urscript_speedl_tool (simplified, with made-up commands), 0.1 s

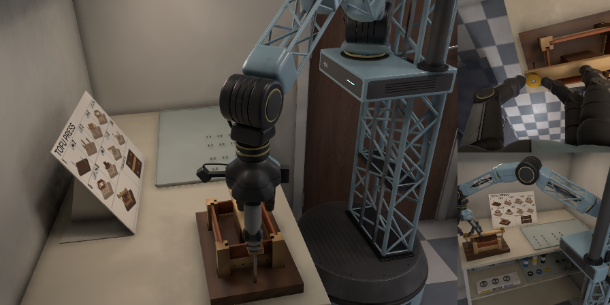R 27 523 628, 0 100 0, 9 0 100, 30, tips 0 -28 175, 30 96 176, 0 25 178, -30 97 176. Camera 687, -2 48 88, 100 4 0

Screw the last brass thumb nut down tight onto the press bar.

speedl(in_tool([0.000, 0.000, 0.000, -0.01, 0.01, -1.68]), a=5)
rq_move(186)
set_thumb([0.000, -0.015, 0.004])
set_index([0.000, 0.092, -0.056])
set_middle([0.000, 0.019, 0.002])
set_ring([0.000, 0.082, -0.051])
